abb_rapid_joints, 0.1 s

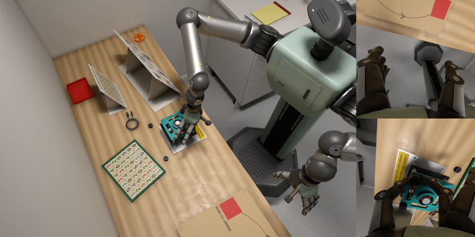R joints 116 42 -117 115 -72 11 146, 493 -209 121, 5 1 -100, 96 27 5, 24, tips 0 -22 145, 23 103 128, 0 19 147, -23 103 128. L joints 151 47 -132 120 -78 36 -118, 439 282 278, 0 0 -100, 0 -100 0, 126, tips 0 76 145, 23 -74 147, 0 -74 147, -23 -74 147. Torso joints 698. Base. Camera 888 263 1222, -29 -43 -86, -80 61 -4
T_ROB_R: MoveAbsJ [115.9,41.9,-117.2,115.2,-71.7,10.8,145.6], vmax, fine, tool0;
T_ROB_R: g_MoveTo 23.9;
T_ROB_R: Set_thumb [0.0,-22.3,145.2];
T_ROB_R: Set_index [23.0,103.1,128.5];
T_ROB_R: Set_middle [0.0,19.4,147.5];
T_ROB_R: Set_ring [-23.0,103.1,128.5];
T_ROB_L: MoveAbsJ [150.6,47.2,-131.8,119.9,-77.8,35.9,-118.1], vmax, fine, tool0;
T_ROB_L: g_MoveTo 126.1;
T_ROB_L: Set_thumb [0.0,75.7,144.9];
T_ROB_L: Set_index [23.0,-74.1,146.5];
T_ROB_L: Set_middle [0.0,-74.1,146.5];
T_ROB_L: Set_ring [-23.0,-74.1,146.5];
Set_torso [697.9];
Set_base [0.0,0.0,0.0];

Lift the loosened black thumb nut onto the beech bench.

T_ROB_R: MoveAbsJ [115.8,41.8,-117.2,115.2,-71.7,10.8,145.6], vmax, fine, tool0;
T_ROB_R: g_MoveTo 5.5;
T_ROB_R: Set_thumb [0.0,-15.5,143.1];
T_ROB_R: Set_index [23.0,103.4,128.3];
T_ROB_R: Set_middle [0.0,10.3,146.2];
T_ROB_R: Set_ring [-23.0,103.4,128.3];
